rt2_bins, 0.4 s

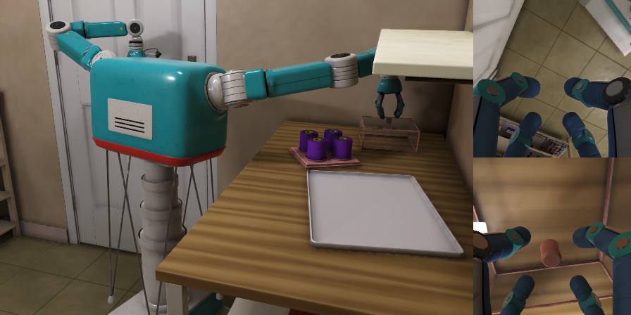R 528 -607 110, 0 -11 -99, -46 -88 10, 50, tips 0 -32 124, 31 0 123, 0 32 123, -32 0 123. L 302 385 161, -1 0 -100, 0 -100 0, 31, tips 0 23 123, 22 0 123, 0 -22 123, -22 0 123. Base. Camera -1034 -992 474, 79 52 -33, 55 -83 1

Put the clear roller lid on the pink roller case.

0 127 127 124 128 128 128 176 128 133 128 124 128 128 128 124 128 133 128 128 128 128 128 128 128 128 191 128 128 128 128 128 128 128 128 128 128 128 128 128 128 128
